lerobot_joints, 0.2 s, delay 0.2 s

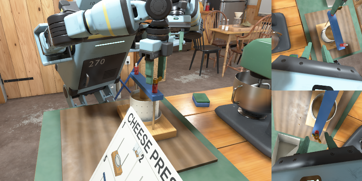R joints 139 13 -91 53 -77 104 -151, 627 -126 241, -1 -1 -100, -21 98 -1, 52. L joints 127 29 -62 101 88 -92 -154, 535 62 288, 35 -36 -86, -73 -68 -1, 34. Torso joints 355. Base. Camera 1060 -555 476, -71 57 -42, 63 78 0
{"right_j1.pos": 139.4, "right_j2.pos": 13.3, "right_j3.pos": -91.1, "right_j4.pos": 53.3, "right_j5.pos": -77.1, "right_j6.pos": 104.1, "right_j7.pos": -150.8, "right_grip.pos": 47, "left_j1.pos": 127.1, "left_j2.pos": 29.0, "left_j3.pos": -62.2, "left_j4.pos": 101.4, "left_j5.pos": 87.7, "left_j6.pos": -92.2, "left_j7.pos": -154.4, "left_grip.pos": 31, "t1.pos": 354.9, "forward.pos": 0.0, "left.pos": 0.0, "turn_left.pos": 0.0}

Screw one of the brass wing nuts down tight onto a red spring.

{"right_j1.pos": 139.2, "right_j2.pos": 13.1, "right_j3.pos": -90.9, "right_j4.pos": 52.9, "right_j5.pos": -77.3, "right_j6.pos": 104.4, "right_j7.pos": -154.5, "right_grip.pos": 47, "left_j1.pos": 127.1, "left_j2.pos": 29.0, "left_j3.pos": -62.2, "left_j4.pos": 101.4, "left_j5.pos": 87.7, "left_j6.pos": -92.2, "left_j7.pos": -154.4, "left_grip.pos": 31, "t1.pos": 354.9, "forward.pos": -0.1, "left.pos": 0.0, "turn_left.pos": 0.0}
